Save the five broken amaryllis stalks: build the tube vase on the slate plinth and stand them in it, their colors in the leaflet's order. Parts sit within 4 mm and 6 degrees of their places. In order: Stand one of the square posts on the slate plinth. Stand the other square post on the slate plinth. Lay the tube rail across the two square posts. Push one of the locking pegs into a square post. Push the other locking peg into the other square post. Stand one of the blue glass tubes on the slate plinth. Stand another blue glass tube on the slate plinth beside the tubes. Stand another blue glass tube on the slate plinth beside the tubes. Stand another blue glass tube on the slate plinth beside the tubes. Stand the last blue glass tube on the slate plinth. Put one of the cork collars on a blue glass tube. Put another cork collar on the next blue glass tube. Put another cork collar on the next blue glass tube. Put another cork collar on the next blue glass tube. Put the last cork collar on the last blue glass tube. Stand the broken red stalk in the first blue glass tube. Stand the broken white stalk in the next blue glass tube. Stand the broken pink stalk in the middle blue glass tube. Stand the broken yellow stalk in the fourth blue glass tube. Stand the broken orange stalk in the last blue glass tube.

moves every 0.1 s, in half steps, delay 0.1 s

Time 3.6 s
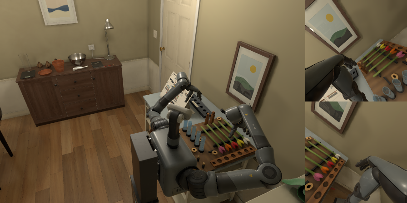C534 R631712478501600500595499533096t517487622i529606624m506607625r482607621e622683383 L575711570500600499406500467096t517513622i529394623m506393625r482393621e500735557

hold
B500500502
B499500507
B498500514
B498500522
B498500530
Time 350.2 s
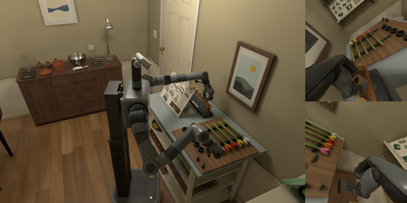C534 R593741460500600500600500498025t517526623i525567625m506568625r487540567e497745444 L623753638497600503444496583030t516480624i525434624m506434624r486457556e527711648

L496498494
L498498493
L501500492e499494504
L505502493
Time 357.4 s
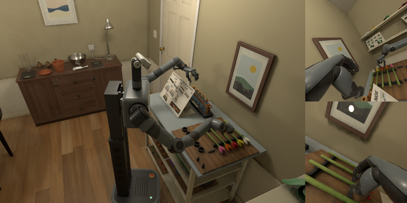C534 R642766541514595527591477535027t517525624i525569625m506569625r487540567e535732472 L586710650537580453435558549045t517484623i526423624m506423624r487459567e481721661

R522544533 L410502565495472496500
R510538512 L408502560497472497500e414524467
R502524501501500498500 L406502555501472498500e416518463
L402502552503472499500e421516461
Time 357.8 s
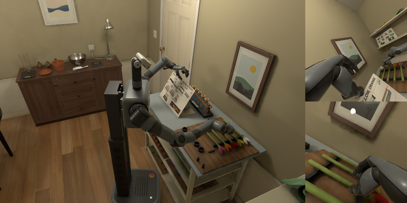C534 R647775548515595529589475537027t517525624i525569625m506569625r487540567e539730482 L567710664549577460428562532045t517484623i526423624m506423624r487459567e462728655

L401502549504472499500e425516456
L401502545506472502500e430512451
L400502540508472503500e432508448
L399504538509472503500
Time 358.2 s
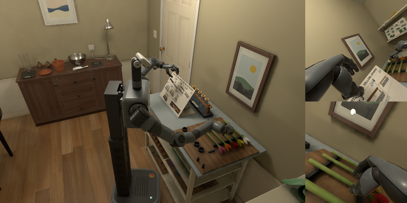C534 R646775548515594529589474537027t517525624i525569625m506569625r487540567e538730482 L545710674556579474423561519045t517484623i526423624m506423624r487459567e446732645

L397506537509472503500
L398514535509472503500
L413530530509476503500
L432546524507482505500
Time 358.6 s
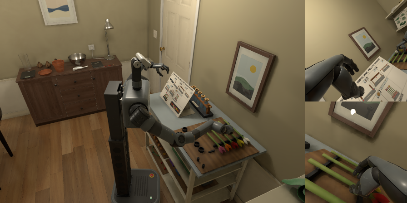C534 R646775548515594529589474537027t517525624i525569625m506569625r487540567e538730482 L524712682558581492419559506045t517484623i526423624m506423624r487459567e433734632

L461548514503490503500
L485542507
L499524504500498500500
L500508500
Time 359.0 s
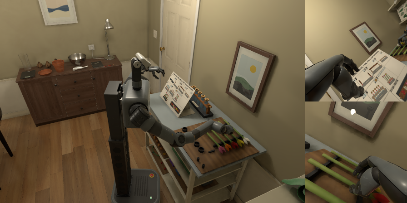C534 R646775548515594529589474537027t517525624i525569625m506569625r487540567e538730482 L516721685557582498418557502045t517484623i526423624m506423624r487459567e430737622

hold
hold
R504514499501500498500 L500500500
R510528502501498496500
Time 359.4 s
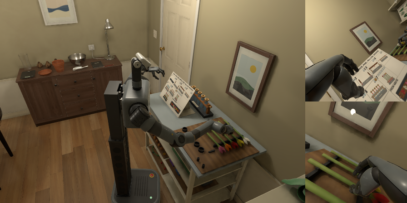C534 R646775548515594529589474537027t517525624i525569625m506569625r487540567e538730482 L516721685557582498418557502045t517484623i526423624m506423624r487459567e430737622

R508534503
R502528501
R498518499
hold
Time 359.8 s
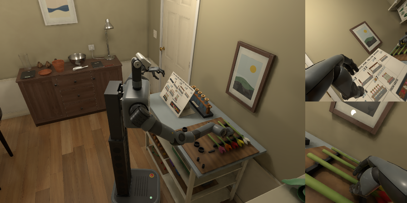C534 R648782548516594530589473537027t517525624i525569625m506569625r487540567e539730486 L516722685557582498418557502045t517484623i526423624m506423624r487459567e430737622

R500500500
hold
Rt500505500i500496500m500497500
Rt500507500i499494500m500495500
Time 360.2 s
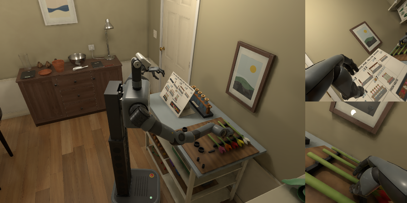C534 R648782548517594530589472537027t517525624i525569625m506569625r487540567e539730486 L516721685557582498418557502045t517484623i526423624m506423624r487459567e430737622

Rt500507500i499494500m500495500
Rt500506500i499494500m500494500
Rt500506500i499494500m500494500
Ri499494500m500494500
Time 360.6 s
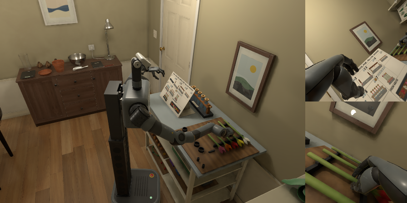C534 R648782548517594530589472537013t517532624i525562625m506562625r487540567e539730486 L516721685557582498418557502045t517484623i526423624m506423624r487459567e430737622

Rt500504499i500497499m500499499
Rt501510497i500495498m500497498r500500498
Rt502513495i500494497m500496497r500500497
hold
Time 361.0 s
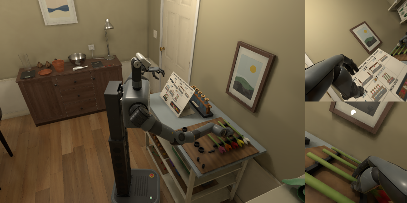C534 R648782548517594530589473537009t517534624i525560625m506560625r487540566e539730486 L516721685557582498418557502045t517484623i526423624m506423624r487459567e430737622

Rt502515495i499492497m500494497r500500497
Rt502515495i499491497r500500497
hold
R500496500r500500497
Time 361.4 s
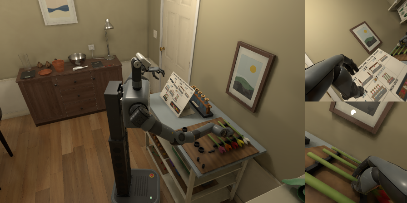C534 R648782548516594530589473537008t517535623i525560625m506560624r487541562e539730486 L516721685557582498418557502045t517484623i526423624m506423624r487459567e430737622

R500476500
R500454500
R500430500r500501497
R500414500e509486469
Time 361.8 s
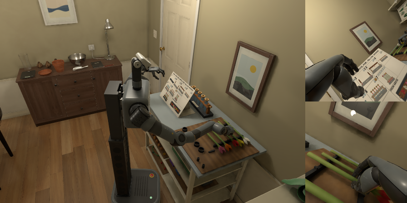C534 R648776548517594530589473537008t517535623i525560625m506560624r487541560e539730484 L516721685557582498418557502045t517484623i526423624m506423624r487459567e430737622

R501400498e513478469
R500396500e515474476
R500392500r500501499e517470483
R500392500e520466486
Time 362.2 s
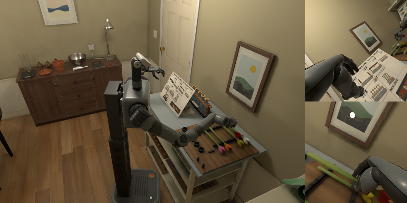C534 R648754548517594530589472537008t517535623i525560625m506560624r487542557e541726478 L516721685557582498418557502045t517484623i526423624m506423624r487459567e430737622

R502390501
R500394500
R500392500
R500392500498500499500
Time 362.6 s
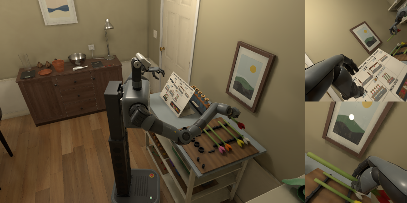C534 R648731548517594530589472537008t517535623i525560625m506560624r486542556e545718476 L516721685557582498418557502045t517484623i526423624m506423624r487459567e430738622

R496394492
R492398482496498499500
R480410461492496493500
R469428440487494489500
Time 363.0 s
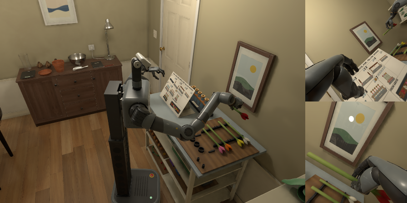C534 R646708545518594528588472539008t517535623i525560625m506560624r486542556e549709475 L516722685557582498418557502045t517484623i526423624m506423624r487459567e430738622

R459456419484494486500
R452480410482492485500e469512416
R449496405480490484500
R449500405480490484500
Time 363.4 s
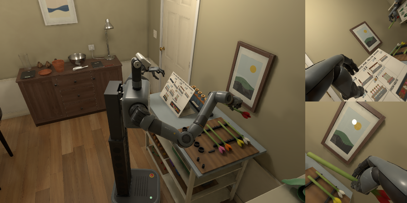C534 R637700528528594517582467547008t517535623i525560625m506560624r486542556e546709461 L516721685557582498418557502045t517484623i526423624m506423624r487459567e430737622

R449504407480490484500
R449504407481490482500
R449504405481490482500
R449504405478490484500
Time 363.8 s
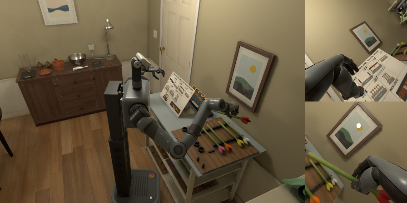C534 R627700507540591506574464557008t517535623i525560625m506560624r486542556e534713443 L516721685557582498418557502045t517484623i526423624m506423624r487459567e430737622

R449504405478490484500
R449504405480490484500
R449504405481490482500
R449504405479490482500
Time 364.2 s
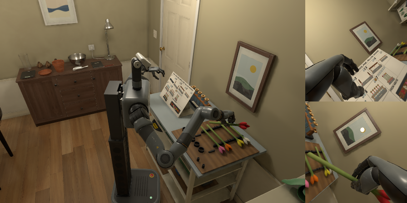C534 R616700486552585496565464567008t517535623i525560625m506560624r486542556e517713428 L516721685557582498418557502045t517484623i526423624m506423624r487459567e430737622

R449504405478490484500
R450502403480490484500
R452504404481490482500
R451504406479490482500e409522493
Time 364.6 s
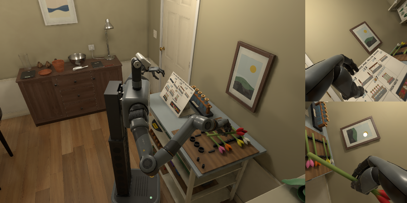C534 R606700466564576488555467577008t517535623i525560625m506560624r486542556e496713418 L516721685557582498418557502045t517484623i526423624m506423624r487459567e430737622

R450504403479490482500e418530504
R452504404480492484500
R454504409482494485500
R458504417484494486500
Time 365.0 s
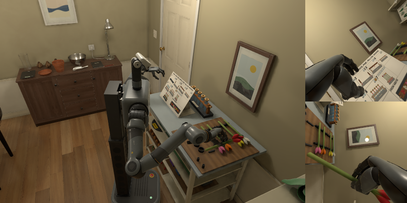C534 R596700445574564482545472585008t517535623i525560625m506560624r486542556e477718418 L516721685557582498418557502045t517484623i526423624m506423624r487459567e430737622

R468504435489494490500
R480504455492496493500
R490502475
hold
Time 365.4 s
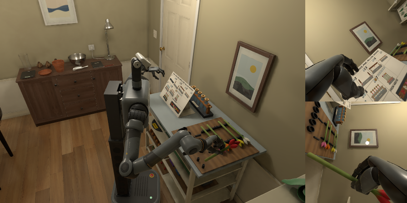C534 R590700433580557480539476589008t517535623i525560625m506560624r486542556e469723421 L516721685557582498418557502045t517484623i526423624m506423624r487459567e430737622

hold
hold
B500500502
B499500507
B498500514
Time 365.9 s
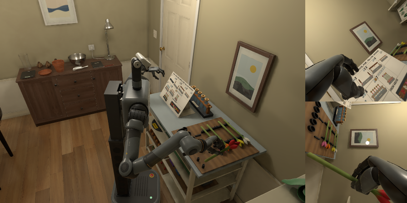C534 R590700433580557480540476589008t517535623i525560625m506560624r486542556e469724422 L516721685557582499418557502045t517484623i526423624m506423624r487459567e430737622

B498500523
R499500502 L497500501 B497500530
R501500503 B496500537
B495500543
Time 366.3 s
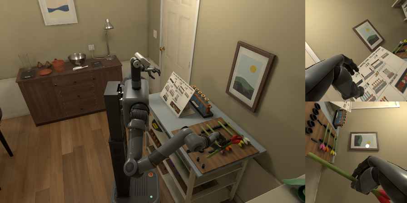C534 R596700443581557486533476591008t517535623i525560625m506560624r486542556e475724422 L504721689557582503418557496045t517484623i526423624m506423624r487459567e424737620

R499498502 L497500501 B495500550
B494500555
B493500561
B493500566
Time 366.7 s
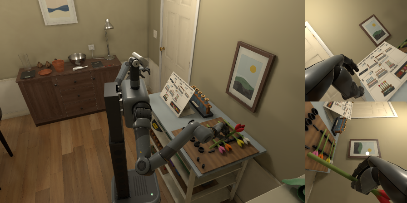C534 R607700465582557498519476595008t517535623i525560625m506560624r486542556e489724425 L478721694556582511420557483045t517484623i526423624m506423624r487459567e411737614

R500500500 L497500501 B492499571
R502500501 B492499575
B491499578
B491499581
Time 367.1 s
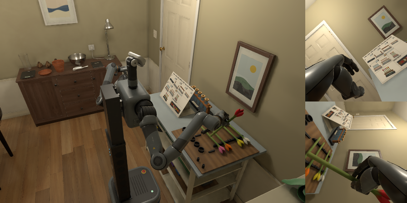C534 R617700498581557516498476597008t517535623i525560625m506560624r486542556e509724434 L442721694553582523425557467045t517484623i526423624m506423624r487459567e394737602

B491499583
B491499585
B491499585
B490499586
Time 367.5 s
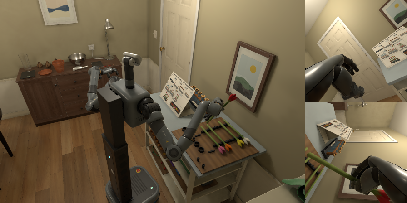C534 R619700537574557535474476594008t517535623i525560625m506560624r486542556e530723449 L401722684545582535436557449045t517484623i526423624m506423624r487459567e377737583

B490499584
B491499583
B492499581
B491499579
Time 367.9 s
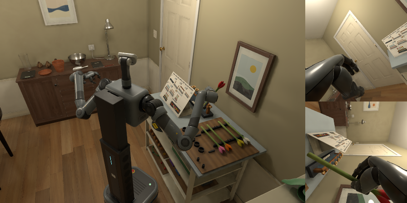C534 R610700576563557552452476584008t517535623i525560625m506560624r486542556e547723469 L362721664535582546451558435045t517484623i526423624m506423624r487459567e365737560

B491499575
B492499571
B493499567
B494499562
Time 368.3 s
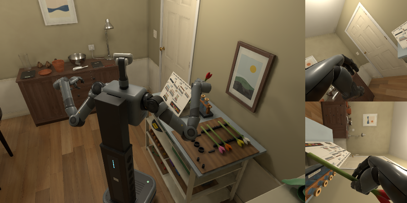C534 R595700608550557565434476571008t517535623i525560625m506560624r486542556e557723490 L334721639524582552466558425045t517484623i526423624m506423624r487459567e359737538

B494499557
B494499550
R500500498i499490496m500495498 L502498500 B495499544
R500498496 B496499537
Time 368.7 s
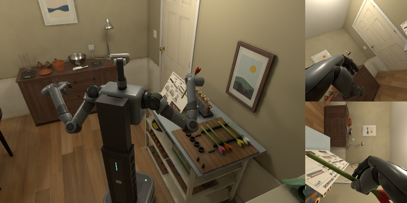C534 R579700630538557573423476560008t517535623i525560625m506560624r486542556e562723508 L317721616515582555479557421045t517484623i526423624m506423624r487459567e359737520

B497499531
L502500502 B498499524
R502502500 B498499517
R502500498 L502500502 B499499509
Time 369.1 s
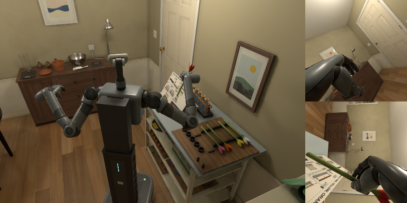C534 R570700640532557576418476553008t517535623i525560624m506560624r486542556e563724517 L310721604510582557486557419045t517484623i526423624m506423624r487459567e359737510

B504500503
B516499499
B530499500
B540500504
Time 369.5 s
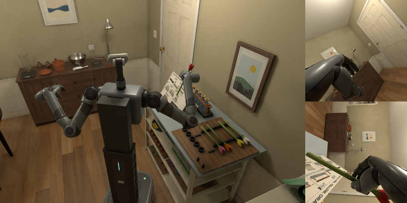C534 R571699641532556576419476553008t517535623i525560624m506560624r486542556e564724521 L310721607510581557486558420045t517484623i526423624m506423624r487459567e360737512

R503508515498500500500 B540500508
B529500505
L497500493 B513500504
B504500510
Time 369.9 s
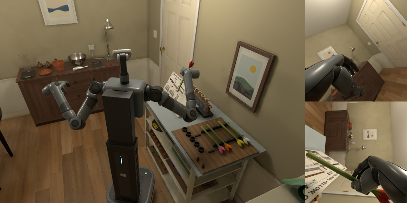C534 R573702661532558575418477553008t517535623i525560624m506560624r486542556e566724536 L313722624510582556486557419045t517484623i526423624m506423624r487459567e363737527

R496490481 L496496481 B505500517
B510500528
R500506516 L501502513 B515501541
B519501553
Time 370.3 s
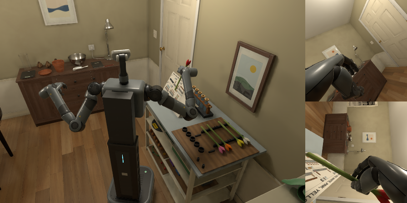C534 R566700667527557578415476547008t517535623i525560624m506560624r486542556e567724545 L309721615506582557492558419045t517484623i526423624m506423624r487459567e364737526

L498502501 B522501562
R495496496 B524502570
B526502578
L498500499 B527503582
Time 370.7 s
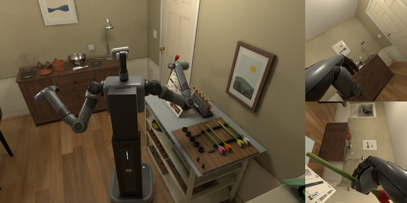C534 R542700698513557581408476531008t517535623i525560624m506560624r486542556e566723574 L299721599496582557506558418045t517484623i526423624m506423624r487459567e369737521

B528503582
B529503582
B529503578
B527503575
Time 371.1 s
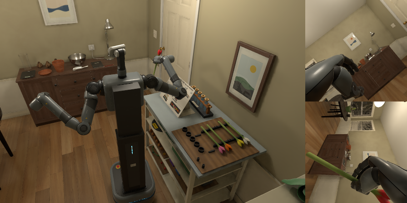C534 R504701729493557582403476508008t517535623i525560624m506560624r486542556e557723613 L291721575482582555526557422045t517484623i526423624m506423624r487459567e378737516

B525503569
B522502561
B519502552
B516502542
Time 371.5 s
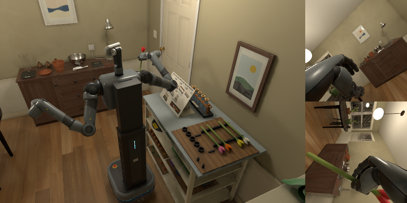C534 R466700747477557579403476489008t517535623i525560624m506560624r486542556e541723646 L289721553472582550541557429045t517484623i526423624m506423624r487459567e387737512

R503498498 L502500499 B513501532
R503498498 L501500502 B508501520
B503501509
R507500496 L503498501 B495501498
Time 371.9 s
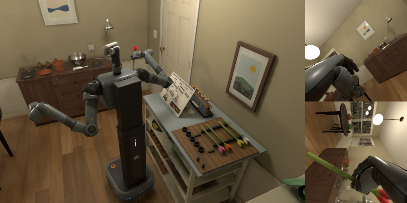C534 R449700752470557576405477480008t517535623i525560624m506560624r486542556e531723661 L289722544468582547547557433045t517484623i526423624m506423624r487459567e391737512

R507498496 B484501487
B470502476
R507494493 L504498492 B458502469
L504498492 B448502463
